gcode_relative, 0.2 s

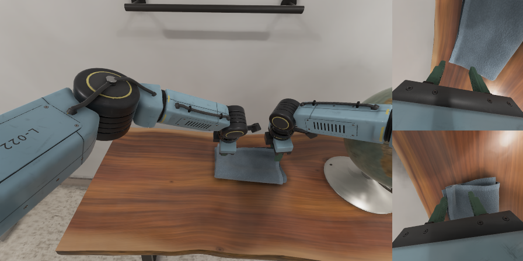R 529 -265 832, 14 -21 -97, -99 -3 -14, 50. L 534 -70 849, 40 0 -92, -92 0 -40, 57. Camera 102 5 1350, 71 5 -71, 7 -100 0

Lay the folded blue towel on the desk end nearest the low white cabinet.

T1 G91 G1 X-19.9 Y10.3 Z31.7
T2 G91 G1 X-9.8 Y-3.7 Z17.0 A-4.7 B6.8 C-1.2 S56.9
